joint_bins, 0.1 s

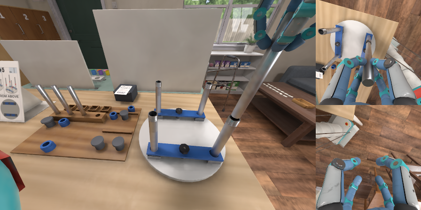R joints 60 107 -45 131 -67 90 -48, 297 -400 1186, 0 0 -100, 1 -100 0, 47, tips 0 -30 123, 29 0 123, 0 30 123, -30 0 123. L joints 94 22 -67 88 -85 98 -9, 409 -12 1156, 0 2 -100, -6 -100 -2, 13, tips 0 13 123, 14 0 123, 0 -13 123, -13 0 123. Torso joints 563. Base. Head 32 36. Camera 150 46 1173, 69 43 -59, 53 -85 0

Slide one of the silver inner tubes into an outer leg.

128 128 128 128 128 128 128 94 128 128 128 128 128 128 128 128 128 128 128 128 127 127 127 128 127 127 128 0 128 128 128 128 128 128 128 128 128 128 128 128 128 128 128 128 128 128
